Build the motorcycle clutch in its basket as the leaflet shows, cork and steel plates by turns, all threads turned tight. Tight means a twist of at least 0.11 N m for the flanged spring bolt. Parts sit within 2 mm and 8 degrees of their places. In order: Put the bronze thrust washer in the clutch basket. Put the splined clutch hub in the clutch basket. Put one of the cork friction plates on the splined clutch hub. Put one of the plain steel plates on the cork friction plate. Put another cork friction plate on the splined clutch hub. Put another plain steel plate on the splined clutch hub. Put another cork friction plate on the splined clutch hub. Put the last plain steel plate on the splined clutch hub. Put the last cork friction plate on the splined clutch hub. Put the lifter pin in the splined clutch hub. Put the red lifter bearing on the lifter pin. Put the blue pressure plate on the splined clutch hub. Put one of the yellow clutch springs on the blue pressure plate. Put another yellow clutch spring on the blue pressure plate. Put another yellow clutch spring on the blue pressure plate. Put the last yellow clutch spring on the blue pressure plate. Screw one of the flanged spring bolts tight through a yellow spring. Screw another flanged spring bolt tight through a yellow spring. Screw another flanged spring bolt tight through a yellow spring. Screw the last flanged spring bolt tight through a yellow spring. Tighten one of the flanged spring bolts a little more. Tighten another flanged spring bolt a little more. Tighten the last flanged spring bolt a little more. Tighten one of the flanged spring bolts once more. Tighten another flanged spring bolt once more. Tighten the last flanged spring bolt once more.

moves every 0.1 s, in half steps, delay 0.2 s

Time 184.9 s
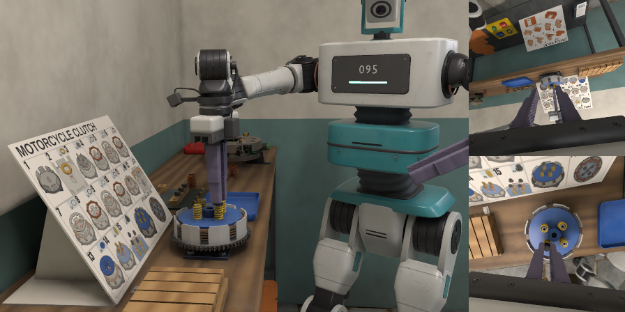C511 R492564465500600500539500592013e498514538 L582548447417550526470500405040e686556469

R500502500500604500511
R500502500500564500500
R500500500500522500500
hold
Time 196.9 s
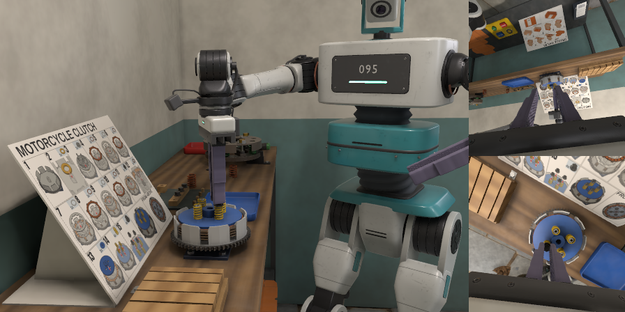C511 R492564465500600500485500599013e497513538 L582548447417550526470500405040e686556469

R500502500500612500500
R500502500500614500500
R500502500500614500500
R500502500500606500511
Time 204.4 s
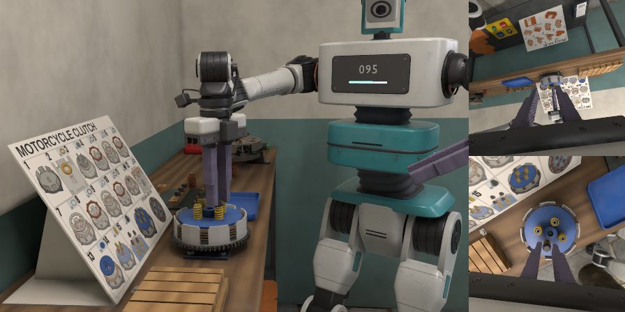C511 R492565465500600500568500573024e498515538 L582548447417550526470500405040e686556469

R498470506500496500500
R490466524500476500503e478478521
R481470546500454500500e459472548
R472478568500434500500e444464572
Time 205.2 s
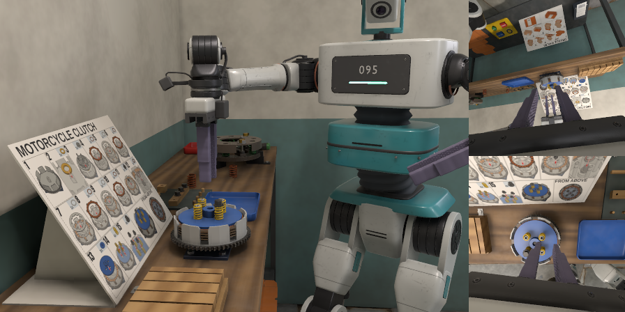C511 R485557483500600500519500598027e486507553 L582548447417550526470500405040e686556469

R465510596503446499500
R467510586503446499500
R468510582502442501500
R466512588500442500500
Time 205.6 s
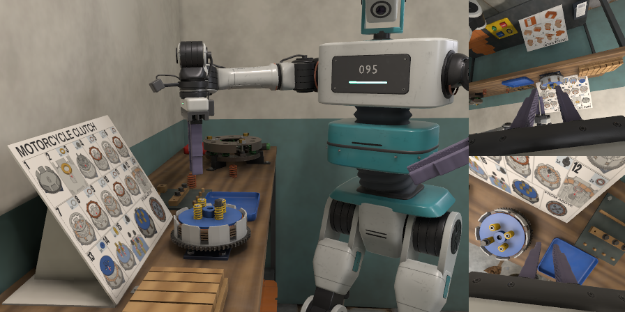C511 R478558503500600500477500597027e478506576 L582548447417550526470500405040e686556469

R462514597501444498500
R459518604501438498500
R459522604502428501500
R462526597502424501500
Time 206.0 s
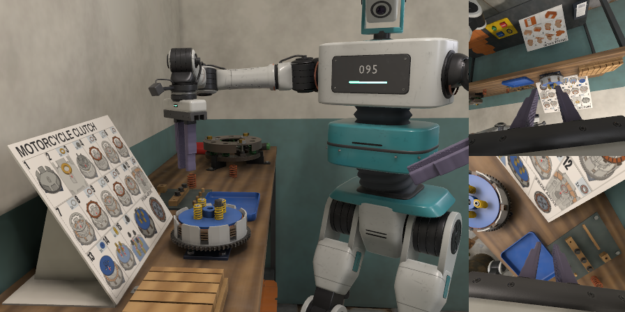C511 R469561526500600500433500574027e478508596 L582548447417550526470500405040e686556469

R468532584500424500500
R475538565500436500500
R484540545502454501500
R493536523502476501500
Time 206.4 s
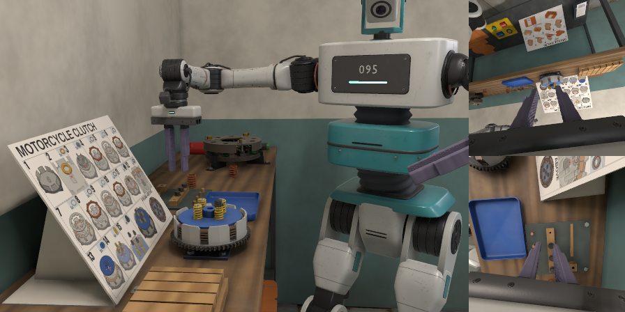C511 R461568546500600499404500527027e482508616 L582548447417550526470500405040e686556469

R497528507501492498500
R497516501
hold
hold
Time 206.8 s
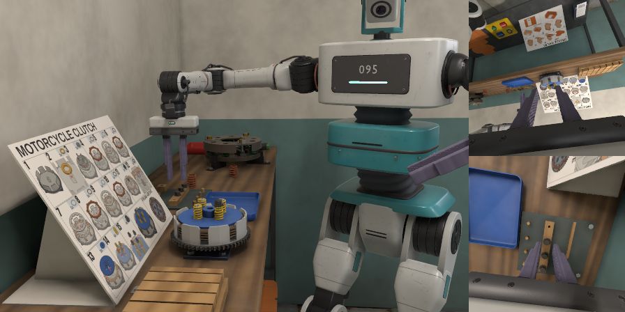C511 R460575551501600500401501511027e485508622 L582548447417550526470500405040e686556469

hold
hold
R501510498499498502500
R501522498499496502500
R502532501500494500500
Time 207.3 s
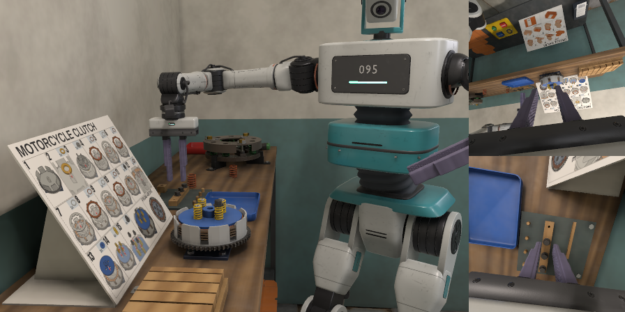C511 R460575551500600500401500511027e484509621 L582548447417550526470500405040e686556469

R501538503500492500500
R500532500
R500520500500498500500
R500508500
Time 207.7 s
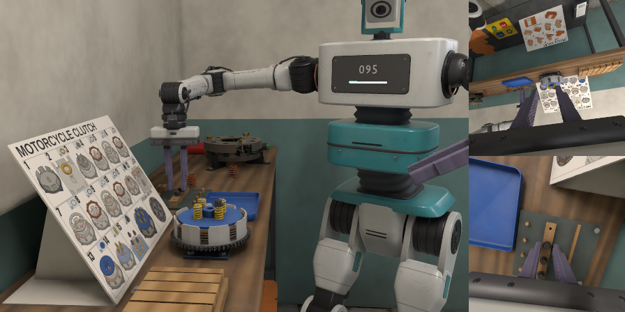C511 R460583551500600500400500506027e485510622 L582548447417550526470500405040e686556469

hold
hold
R500500500500500500473
hold
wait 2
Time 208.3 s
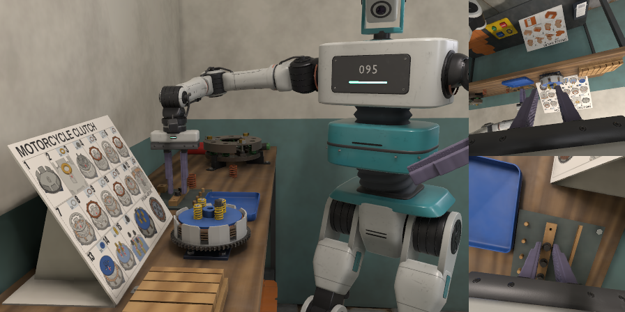C511 R460584551500600500400500506027e485510621 L582548447417550526470500405040e686556469

hold
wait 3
R500482500
R502464496500496500500
R507450479500474500500
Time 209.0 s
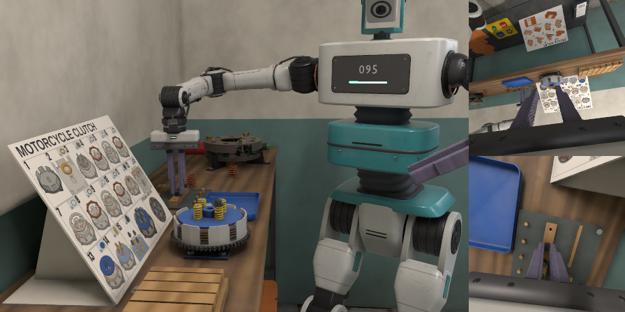C511 R460584551500600500400500506013e485510621 L582548447417550526470500405040e686556469

R514446456500448500500
R523444429502424501500
R529446408502408501500
R533450394500410500500
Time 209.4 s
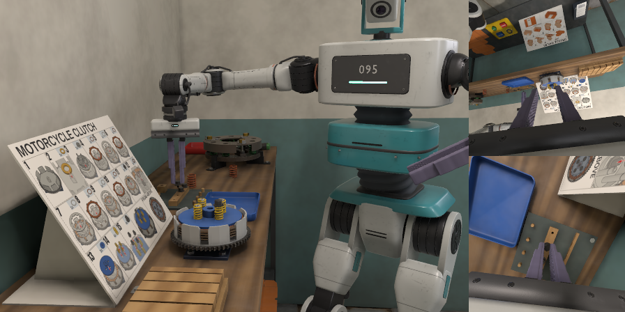C511 R461574546500600499401500485013e483509618 L582548447417550526470500405040e686556469

R533456393500418500500e482486397
R530462400500426500500e490484403
R528468410500432500500
R528472410500434500500
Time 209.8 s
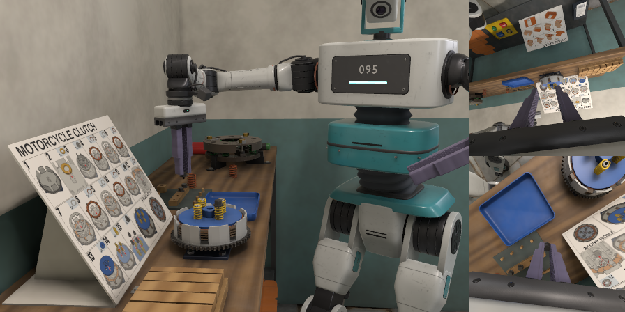C511 R468563523500600500432500427013e478509597 L582548447417550526470500405040e686556469

R530470406499432502500
R532470396497422501500
R534474391498414499500
R530484400500410500500
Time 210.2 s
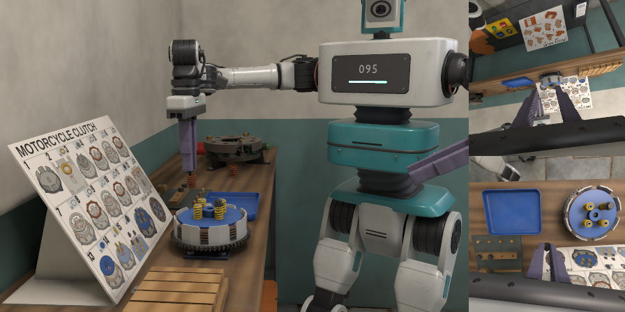C511 R475556503500600501479500402013e479506575 L582548447417550526470500405040e686556469

R525496419499414502500
R517516444497434501500
R510532465497456501500
R505536483498478499500
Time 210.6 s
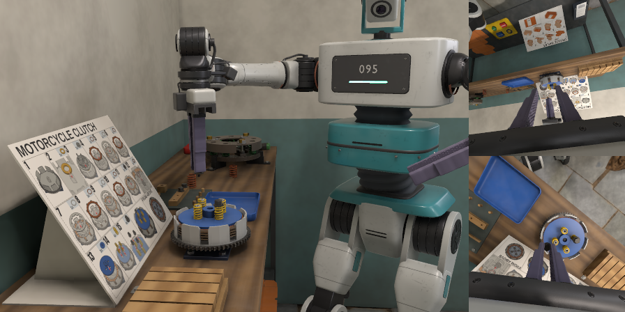C511 R482552481500600501544501410013e486502554 L582548447417550526470500405040e686556469

R500530496
R498518499
hold
hold
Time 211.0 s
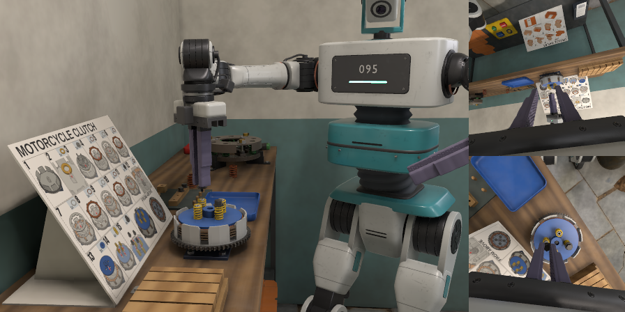C511 R483559476500600500561500421013e488505550 L582548447417550526470500405040e686556469

hold
R501508503
R501516503502500501500
R501518503
R500514500
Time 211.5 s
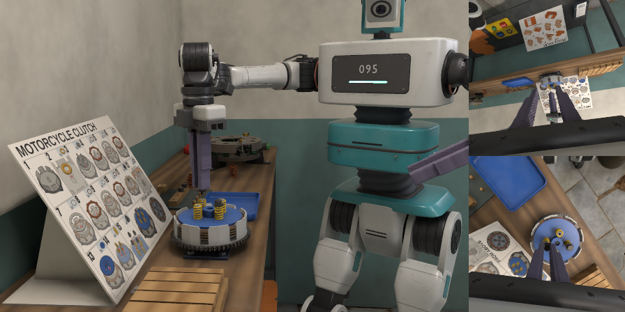C511 R483561476500600500561500421013e488505551 L582548447417550526470500405040e686556469

R500508500
hold
hold
R498502499
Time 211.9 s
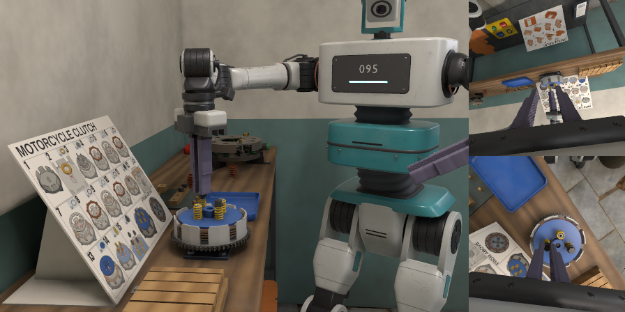C511 R483563477500600500561501421013e488506551 L582548447417550526470500405040e686556469

R498498499
R498502499
R500506500
hold
hold
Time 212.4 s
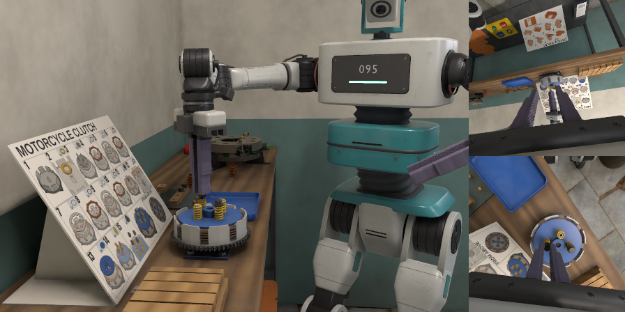C511 R483563477500600501561501421013e488506550 L582548447417550526470500405040e686556469

hold
R502500501500548500500
R502500501500598500500
R502500501500614500500
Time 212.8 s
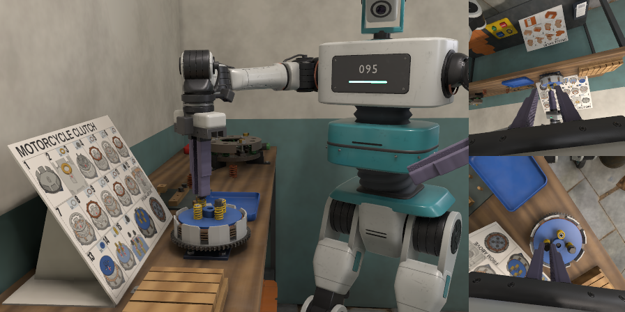C511 R483564477500600500557501418013e488507551 L582548447417550526470500405040e686556469

R502500501500614500500
R503500499499614502500
R503500499499614502500
R501500498498614499500
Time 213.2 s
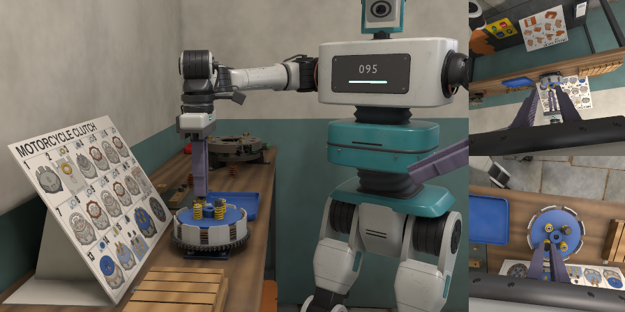C511 R483564477500600501474501403013e488507550 L582548447417550526470500405040e686556469

R501502498498614499500
R501500498499614502500
R501500498499614502500
R501502498497614501500
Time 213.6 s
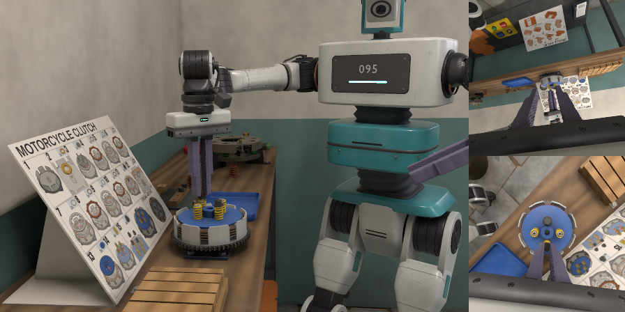C511 R483564477500600501409500458013e488508550 L582548447417550526470500405040e686556469

R501502498497614501500
R501500498499614502500
R501500498500614500500
R499502497499614502500
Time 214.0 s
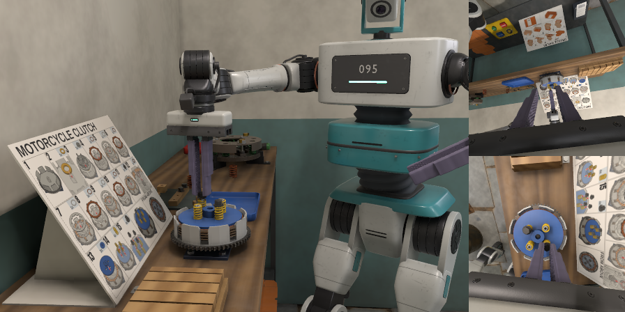C511 R483564477500600500410500543013e488509550 L582548447417550526470500405040e686556469

R498502499499614502500
R498502499499614502500
R498502499499614502500
R498502499499614502500
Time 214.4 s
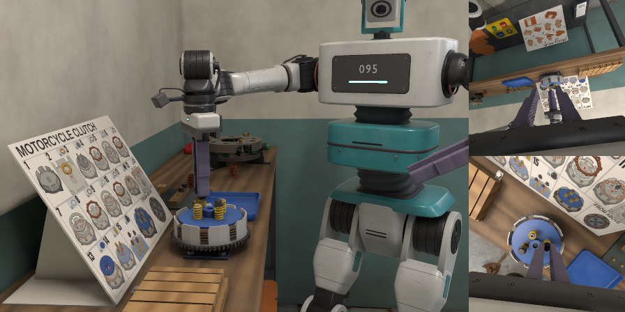C511 R483564477500600501476499597013e488511550 L582548447417550526470500405040e686556469

R498502499500614500500
R500502500500614500500e503514497
R500502500499614502500
R500502500499608502500
